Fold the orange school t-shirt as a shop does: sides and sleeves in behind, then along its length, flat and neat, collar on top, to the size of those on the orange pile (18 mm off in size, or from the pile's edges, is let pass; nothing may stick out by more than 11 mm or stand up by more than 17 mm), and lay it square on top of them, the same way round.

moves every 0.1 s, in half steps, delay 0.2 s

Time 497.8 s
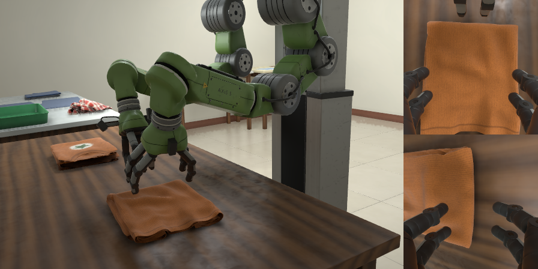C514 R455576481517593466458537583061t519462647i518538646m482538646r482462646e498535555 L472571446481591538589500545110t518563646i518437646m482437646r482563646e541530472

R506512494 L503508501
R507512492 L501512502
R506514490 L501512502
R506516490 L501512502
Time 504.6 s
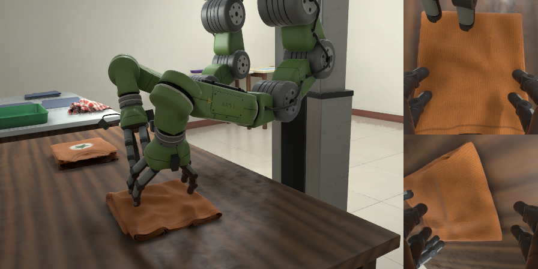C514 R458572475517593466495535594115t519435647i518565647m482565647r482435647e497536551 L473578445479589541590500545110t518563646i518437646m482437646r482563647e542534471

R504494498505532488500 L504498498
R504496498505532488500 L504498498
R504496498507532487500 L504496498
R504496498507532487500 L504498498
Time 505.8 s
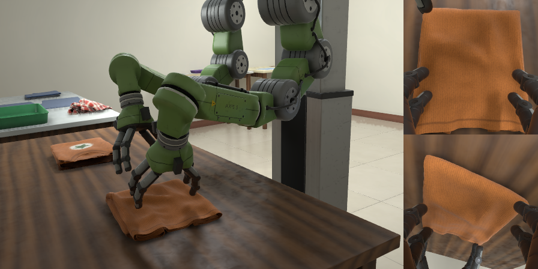C514 R460571472518592466567514573115t519435647i518565647m482565647r482435647e497537549 L474578442478587544590500544110t518563646i518437646m482437646r482563647e541533470

R502510499504522491500 L504504498
R502512499502520492500 L503504496
R503514501503518494500 L503504496503500501500
R503512501502516495500 L504504498
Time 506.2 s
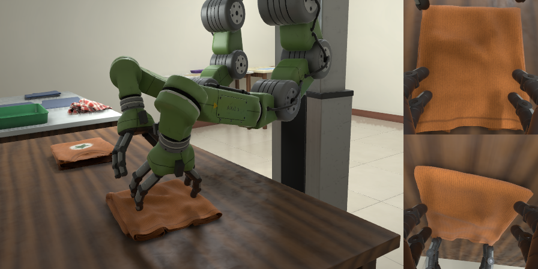C514 R460573471518592465579508561115t519435647i518565647m482565647r482435647e497538549 L475578441478587544590500545110t518563646i518437646m482437646r482563647e541534470

R502512499502514495500 L503506501
R501514502503512496500 L503506501
R501514502501508497500 L502506499
R501516502 L502506499
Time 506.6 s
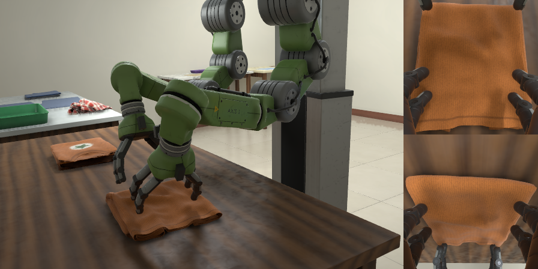C514 R460577471518592465587501549115t519435647i518565647m482565647r482435647e497539549 L475580440478586545590500545110t518563646i518437646m482437646r482563647e541534469

R501516502500502500500 L502508499
R501514502 L502508499
R501514502 L501506502
R501512502 L501506502
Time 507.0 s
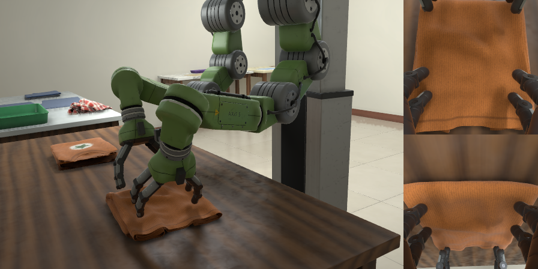C514 R460580471518592465589500545115t519435647i518565647m482565647r482435647e498541550 L475582440478586545590500544110t518563646i518437646m482437646r482563647e541535469

R501510502e500500500 L501506502e500514500
R501510502 L501506502e500510500
R501510502 L501506502e500504500
R501508502e500502500 L501506502e500504500
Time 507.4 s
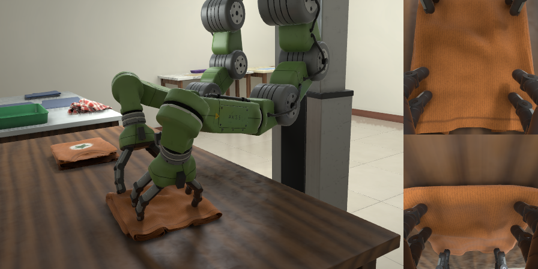C514 R460583471518592465589500545115t519435647i518565647m482565647r482435647e498541550 L475584440478586545590500545110t518563646i518437646m482437646r482563647e541537469

R501508502 L501504502
R501506502 L501502502
R501504502
R501502502 L501500502
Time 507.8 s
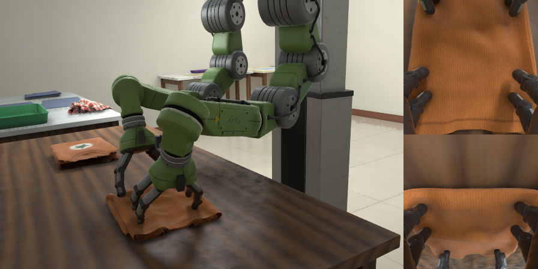C514 R460586471518592465589500545115t519435647i518566647m482565647r482435647e498542550 L475585440478586545590500545110t518563646i518437646m482437646r482563647e541538469

R501502502
L501500502
hold
Rt500500499
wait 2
R501502502
R501504502 L501500502m500501501
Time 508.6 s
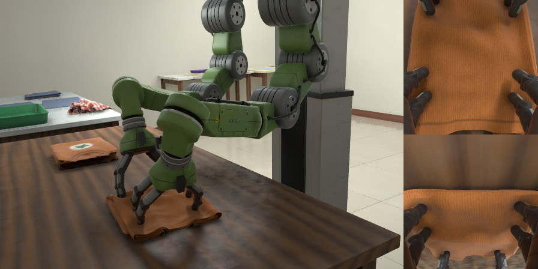C514 R460586470517592465589500545115t518434646i518566647m482565647r482435647e498542550 L475585440478586545590500545110t518563646i518437646m482437646r482563647e541538469

R501504502t500500501
R502504504 L501500502
hold
R501504502 L499500503r500500499
L498500505500498500500m500501500
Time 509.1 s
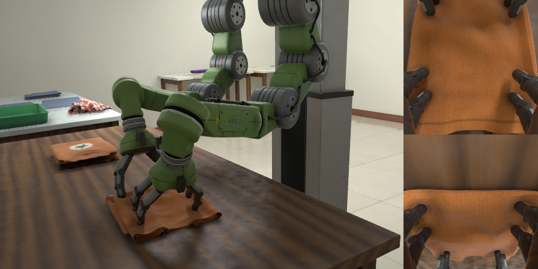C514 R460587471517592465589500545116t518434646i518566646m482565647r482435647e498542550 L475586440478586545590500545110t518563646i518437646m482437647r482563647e541538469

L499500507
L498500508
L497500511
Rt501501501 L495500512500498500500r500500501
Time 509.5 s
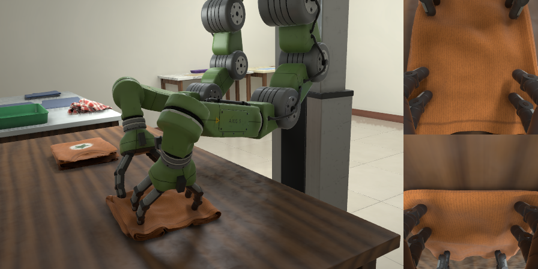C514 R460587471517592465589500545116t518434647i518566646m482565647r482435647e498542550 L475586440477586545589500545110t518563646i518437646m482437647r482563646e541538469

L495498512
Rt501501500 L497500511500498500500r500500501
L497500511
Ri500499501 L498500508
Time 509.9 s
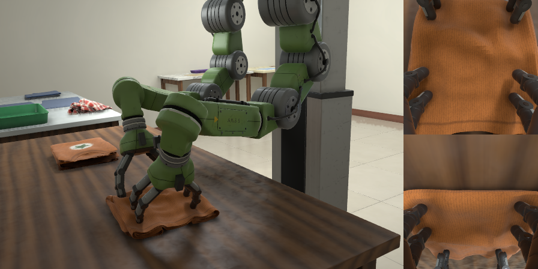C514 R460587471517592465589500545115t518435647i518566646m482565647r482435647e498542550 L474586442477586545589500546110t518563646i518437646m482437647r482564646e541538470

L498500508
Lr500499500
L498498505
L499498503500498500500
